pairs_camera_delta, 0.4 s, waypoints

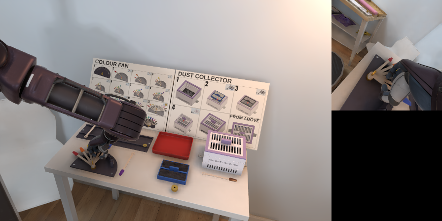R -269 187 966, -6 87 50, -92 -24 31, 8, tips 15 25 91, 15 54 92, 5 36 61, -8 34 54, -18 32 48. Base. Camera 722, 5 -84 -55

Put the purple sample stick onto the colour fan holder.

position x=+11 y=-18 z=-11 rotation rx=-0.4 ry=+15.4 rz=+9.7 grip=+1 thumb thumb_x=+0 thumb_y=+0 thumb_z=+0 index index_x=+0 index_y=+0 index_z=+0 middle middle_x=+0 middle_y=+0 middle_z=+0 ring ring_x=+0 ring_y=+0 ring_z=+1 little little_x=+0 little_y=+1 little_z=+1 | base forward=+0 left=+0 turn_left=+0.0
